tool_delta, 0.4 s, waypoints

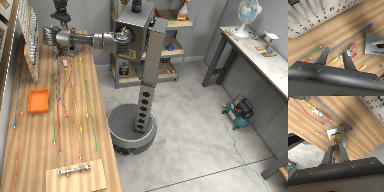R -520 957 1557, 0 100 0, -92 -1 39, 22. L -535 1076 1341, -41 88 22, 47 0 88, 43. Base. Camera 2050, 9 73 68, 99 -12 0

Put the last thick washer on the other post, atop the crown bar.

R500500507500500500492 L500500500 B500500500
